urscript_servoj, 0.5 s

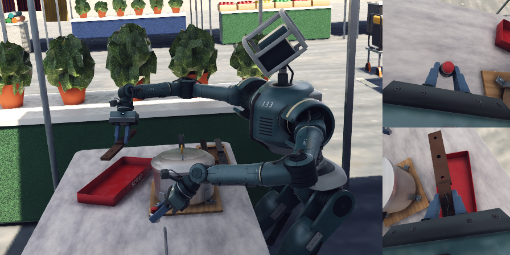R joints 95 50 -88 72 -66 70 -40, 605 -260 180, 28 50 -82, 86 -51 -1, 27. L joints 80 57 -91 102 -123 39 36, 597 220 80, 68 -30 -67, -40 -92 0, 31. Torso joints 260. Base. Camera 887 1583 793, -28 -91 -30, -95 31 -5
servoj([1.6600, 0.8776, -1.5336, 1.2530, -1.1596, 1.2212, -0.7052]) # right
rq_move(192) # right
servoj([1.4014, 0.9986, -1.5922, 1.7778, -2.1460, 0.6775, 0.6241]) # left
rq_move(183) # left
set_torso([0.260])
set_base([0.000, 0.000, 0.0000])

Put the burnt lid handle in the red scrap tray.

servoj([1.4691, 0.8591, -1.5606, 1.2068, -1.2190, 1.0039, -0.7162]) # right
rq_move(255) # right
servoj([1.4016, 1.0002, -1.5917, 1.7801, -2.1472, 0.6771, 0.6248]) # left
rq_move(255) # left
